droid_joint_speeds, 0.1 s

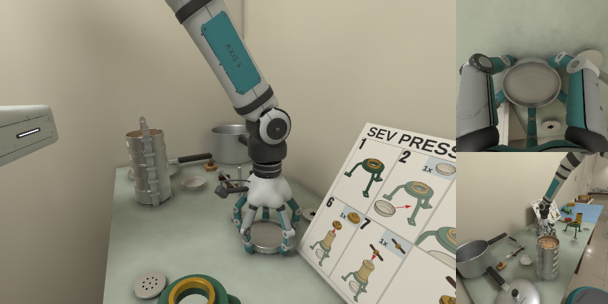R joints -16 55 93 1 31 -29, 604 160 19, 2 1 -100, 72 69 2, 101, tips 0 -60 147, 55 -18 147, 34 46 146, -34 47 147, -55 -18 147. Torso joints 774. Base. Camera 505 -295 373, 3 94 -33, 100 -4 -2

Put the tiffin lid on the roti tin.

[0.00, 0.01, -0.01, 0.00, 0.01, 0.00, 0.56, 0.000, 0.050, -0.009, -0.208, 0.066, -0.040, -0.132, -0.172, -0.040, 0.137, -0.180, -0.039, 0.209, 0.069, -0.040, -0.001, 0.000, 0.000, 0.00]
